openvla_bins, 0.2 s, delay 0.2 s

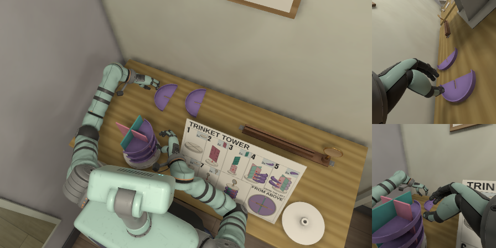R -95 61 1083, -63 -12 77, 38 -91 16, 30, tips 13 18 104, 20 61 105, 5 61 106. L -156 -169 1342, 30 27 91, -95 11 28, 25, tips 13 -21 105, 20 -58 106, 5 -58 105. Base. Camera 1222, -6 -45 -89

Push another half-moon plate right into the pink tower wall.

114 127 131 120 130 137 96 128 128 128 128 128 128 128 128 128 127 134 146 133 130 134 79 128 128 128 128 128 128 128 128 128 128 128 128
